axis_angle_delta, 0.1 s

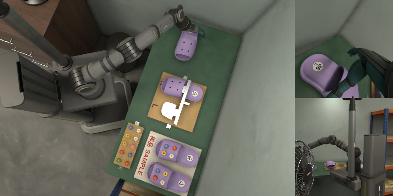R 655 195 99, 5 9 -99, 89 -46 0, 81, tips 13 -28 93, 18 106 93, 4 107 94. Base. Camera 299 -291 1236, 3 15 -99, 98 -21 0

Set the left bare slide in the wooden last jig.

position: 0.0 0.0 -0.9; rotation: 0.79 -0.44 -0.43 0.2; thumb: 0.1 0.0 0.0; index: 0.0 0.0 0.0; middle: 0.0 -0.1 0.0
base: 0.0 0.0 0.0
